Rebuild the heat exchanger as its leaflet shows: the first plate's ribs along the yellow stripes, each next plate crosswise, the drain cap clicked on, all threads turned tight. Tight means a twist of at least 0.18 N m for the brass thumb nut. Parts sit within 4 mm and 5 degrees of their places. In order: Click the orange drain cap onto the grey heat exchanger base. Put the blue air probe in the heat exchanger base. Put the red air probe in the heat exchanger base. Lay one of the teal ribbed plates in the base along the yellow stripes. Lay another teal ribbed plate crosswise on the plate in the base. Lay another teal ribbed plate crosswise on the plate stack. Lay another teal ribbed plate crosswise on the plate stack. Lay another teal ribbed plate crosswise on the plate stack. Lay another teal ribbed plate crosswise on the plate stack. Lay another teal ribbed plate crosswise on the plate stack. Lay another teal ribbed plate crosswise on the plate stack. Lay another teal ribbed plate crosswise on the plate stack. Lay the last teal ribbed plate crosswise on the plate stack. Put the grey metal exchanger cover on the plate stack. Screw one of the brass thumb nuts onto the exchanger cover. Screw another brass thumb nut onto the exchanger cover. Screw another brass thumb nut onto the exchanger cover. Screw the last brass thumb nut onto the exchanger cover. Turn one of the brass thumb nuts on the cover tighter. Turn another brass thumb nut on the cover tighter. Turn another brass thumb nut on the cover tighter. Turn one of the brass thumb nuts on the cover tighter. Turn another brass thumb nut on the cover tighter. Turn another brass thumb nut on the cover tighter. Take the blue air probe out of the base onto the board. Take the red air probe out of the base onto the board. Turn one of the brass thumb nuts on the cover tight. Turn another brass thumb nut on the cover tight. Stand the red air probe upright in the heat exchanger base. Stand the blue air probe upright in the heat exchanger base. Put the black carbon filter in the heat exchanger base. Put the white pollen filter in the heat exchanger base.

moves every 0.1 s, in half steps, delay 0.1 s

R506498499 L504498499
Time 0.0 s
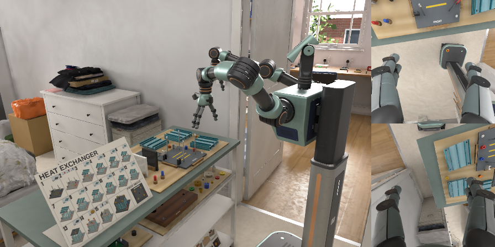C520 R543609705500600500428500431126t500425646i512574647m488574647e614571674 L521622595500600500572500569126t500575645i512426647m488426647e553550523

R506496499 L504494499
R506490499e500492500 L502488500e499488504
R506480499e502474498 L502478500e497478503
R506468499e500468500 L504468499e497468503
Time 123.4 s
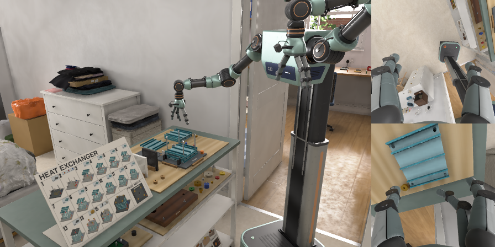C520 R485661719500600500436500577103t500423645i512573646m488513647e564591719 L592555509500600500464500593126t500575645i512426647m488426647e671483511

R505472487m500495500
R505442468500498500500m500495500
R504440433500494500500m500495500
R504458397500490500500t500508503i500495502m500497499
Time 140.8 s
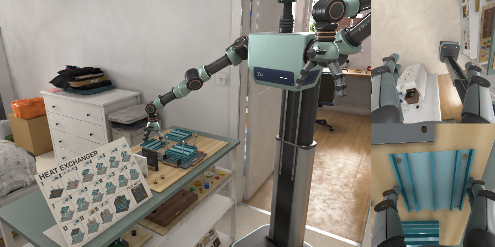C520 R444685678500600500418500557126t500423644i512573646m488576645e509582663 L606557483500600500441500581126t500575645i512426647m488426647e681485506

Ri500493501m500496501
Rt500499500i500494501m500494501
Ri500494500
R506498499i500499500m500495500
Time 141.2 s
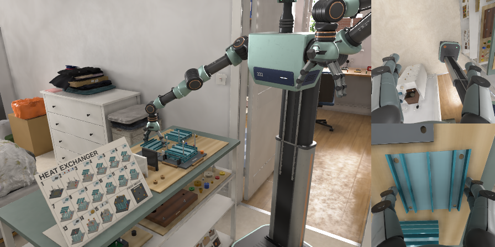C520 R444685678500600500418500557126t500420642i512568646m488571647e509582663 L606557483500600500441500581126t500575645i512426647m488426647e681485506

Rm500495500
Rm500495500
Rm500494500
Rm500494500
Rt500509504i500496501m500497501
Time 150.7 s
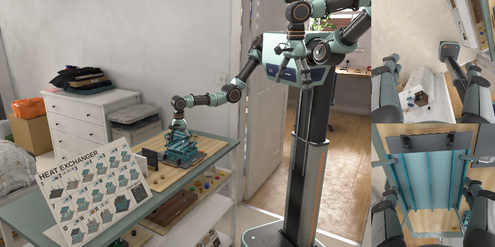C520 R487666630500600500418500558126t500422644i512566647m488566647e561603659 L592557508500600500464500593126t500575645i512426647m488426647e671485510

R502516502
Rt500517506
R504500501
hold
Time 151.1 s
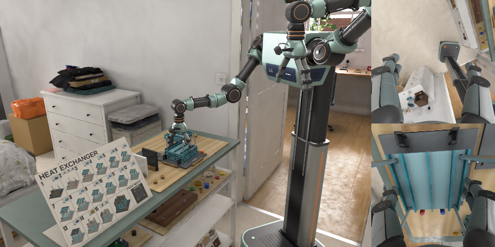C520 R487670630500600500418500558126t500422643i512566647m488566647e561602659 L592557508500600500464500593126t500575645i512426647m488426647e671485510

Rt500513504i500489502m500488502
Rt500505502i500497501m500496501
Rt500499500i500501500m500501500
Rt500498500i500502500m500503500
Rt500497499i500503500m500504500
Rt500497498i500504500m500504500
Rt500496497i500511497m500511497
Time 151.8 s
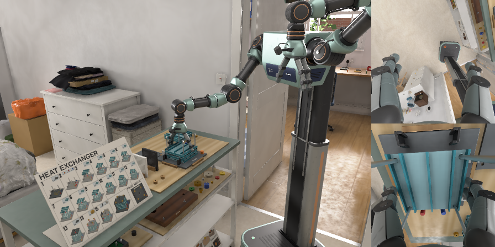C520 R487670630500600500418500558126t500418642i512569647m488570647e561602658 L592557508500600500464500593126t500575645i512426647m488426647e671485510

Rt500500499i500510497
Rt500502501
hold
Rt500502501
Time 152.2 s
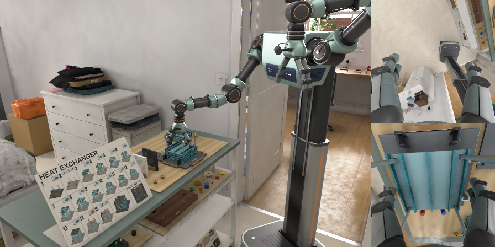C520 R487670630500600500418500558126t500417641i512579644m488579644e561602658 L592557508500600500464500593126t500575645i512426647m488426647e671485510

Ri500501499
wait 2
R502494502
R502478502
R501458504500502500500
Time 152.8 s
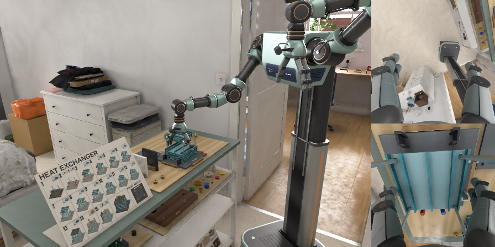C520 R487670630500600500418500558126t500419642i512580643m488579644e561602658 L592557508500600500464500593126t500575645i512426647m488426647e671485510

R501426513500506500500
R500406527500512500500
R497404559500532500500
R494424591500552498500
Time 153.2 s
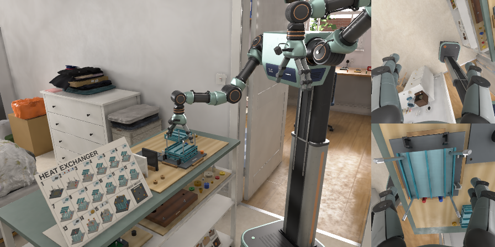C520 R487655632500600500421500562126t500419642i512580643m488579644e561603660 L592557508500600500464500593126t500575645i512426647m488426647e671485510

R493456613500562498500
R492484627500564500500
R491498631500568500500
R491504631500570500500
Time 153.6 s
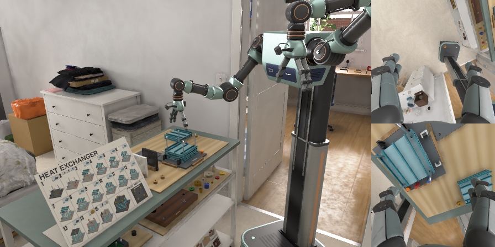C520 R485645655500600500455500589126t500419642i512580643m488579644e559604678 L592557508500600500464500593126t500575645i512426647m488426647e671485510

R492508629500572500500
R492514627500572500500
R493526625500570500500
R493542617500566500500
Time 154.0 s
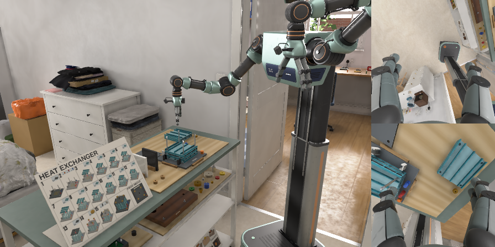C520 R483647683500600500507500600126t500419642i512580643m488579644e560600700 L592557509500600500464500593126t500575645i512426647m488426647e671485510

R495570595502562500500
R497592571502556500500
R499590541502536502500
R500572516502516502500
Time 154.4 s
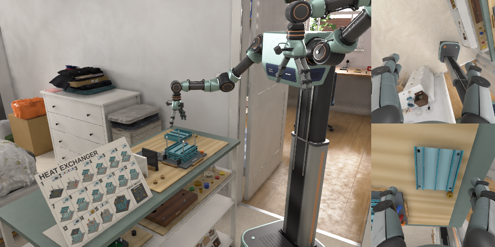C520 R482662705501600500552500586126t500419642i512580643m488579644e560596708 L592557509500600500464500593126t500575645i512426647m488426647e671485510

R502538502
R502512498
hold
R502498500500500500500
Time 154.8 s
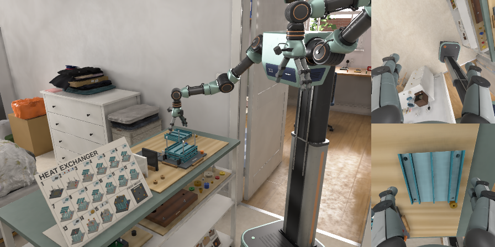C520 R481672707500600500558499582126t500419642i512580643m488579644e559597706 L592557509500600500464500593126t500575645i512426647m488426647e671485510

R502498500
hold
hold
hold
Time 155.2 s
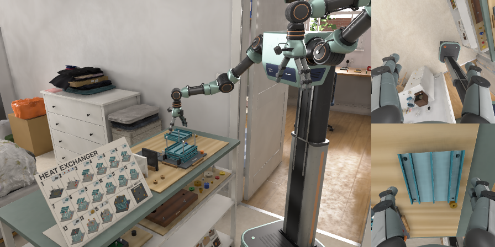C520 R481672707500600500558499581126t500419642i512580643m488579644e559597705 L592557509500600500464500593126t500575645i512426647m488426647e671485510

R502496498
hold
hold
hold
R502514500
